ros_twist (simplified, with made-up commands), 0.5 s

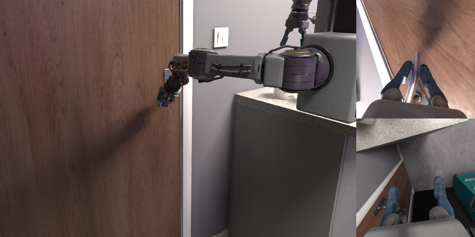R 325 -165 1190, 6 7 -100, -100 -4 -6, 72. L 651 206 968, 73 -5 -68, 61 50 61, 14. Base. Camera -447 940 1332, 76 -56 -32, -59 -80 0

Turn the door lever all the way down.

right_twist: {linear: {x: 0.000, y: 0.000, z: 0.000}, angular: {x: 0.00, y: 0.00, z: 0.00}}
right_gripper: {position: 0.072}
left_twist: {linear: {x: -0.012, y: -0.003, z: -0.006}, angular: {x: -0.01, y: 0.00, z: -0.01}}
left_gripper: {position: 0.000}
cmd_vel: {linear: {x: 0.000, y: 0.000}, angular: {z: 0.000}}
